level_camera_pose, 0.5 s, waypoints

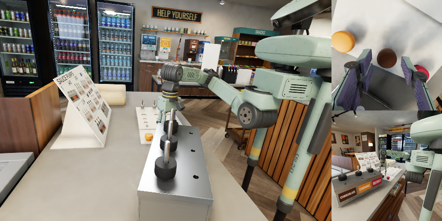R 32 346 727, 0 100 0, 79 0 62, 48. Base. Camera 397, 3 34 94, 100 -8 0
R508586432500600500579500562048 B500500500

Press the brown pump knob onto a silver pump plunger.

R508591432500600500579500562048
